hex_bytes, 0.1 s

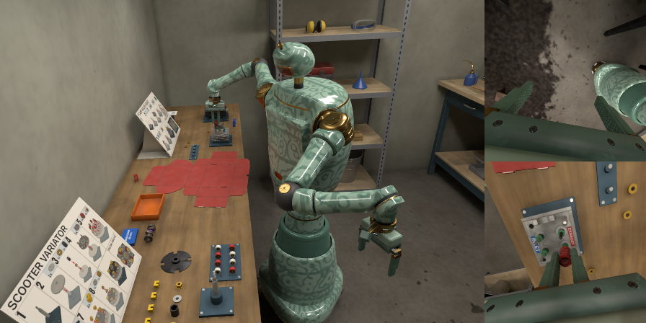R -185 711 1910, -2 100 0, -100 -2 -5, 19. L 375 749 780, 0 100 0, -43 0 90, 110. Base. Camera 832, -2 46 89, 100 4 0

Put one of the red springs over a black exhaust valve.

80980083A800800800FEF800800800800800800000800800800
